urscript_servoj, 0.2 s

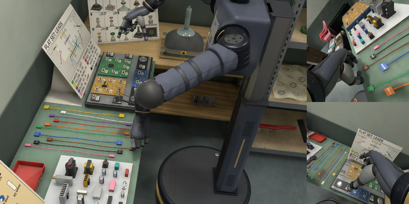R joints 77 44 -70 134 54 -85 93, 448 -58 1105, 0 34 -94, 100 0 0, 72, tips 15 -12 123, 15 105 124, 6 44 75, -10 40 66, -21 39 60. L joints 78 37 -128 110 -123 90 -4, 384 280 795, 0 0 -100, -1 -100 0, 16, tips 17 -23 106, 18 -65 107, 6 -44 74, -10 -40 66, -21 -39 59. Torso joints 755. Base. Camera 308 1279 1899, 1 -76 -65, -99 -8 7
servoj([1.3476, 0.7598, -1.2239, 2.3368, 0.9439, -1.4798, 1.6167]) # right
rq_move(64) # right
set_thumb([0.015, -0.012, 0.123]) # right
set_index([0.015, 0.105, 0.124]) # right
set_middle([0.006, 0.044, 0.075]) # right
set_ring([-0.010, 0.040, 0.066]) # right
set_little([-0.021, 0.039, 0.060]) # right
servoj([1.3607, 0.6522, -2.2394, 1.9148, -2.1404, 1.5654, -0.0669]) # left
rq_move(212) # left
set_thumb([0.017, -0.023, 0.106]) # left
set_index([0.018, -0.065, 0.107]) # left
set_middle([0.006, -0.044, 0.074]) # left
set_ring([-0.010, -0.040, 0.066]) # left
set_little([-0.021, -0.039, 0.059]) # left
set_torso([0.755])
set_base([0.000, 0.000, 0.0000])

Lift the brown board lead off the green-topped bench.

servoj([1.3451, 0.7579, -1.2265, 2.3371, 0.9394, -1.4795, 1.6182]) # right
set_index([0.015, 0.106, 0.124]) # right
servoj([1.3250, 0.6581, -2.2140, 1.8945, -2.1659, 1.5690, -0.0782]) # left
rq_move(217) # left
set_thumb([0.018, -0.026, 0.107]) # left
set_index([0.017, -0.067, 0.108]) # left
set_middle([0.006, -0.044, 0.075]) # left
set_ring([-0.010, -0.041, 0.067]) # left
set_torso([0.756])
set_base([0.000, 0.000, -0.0005])
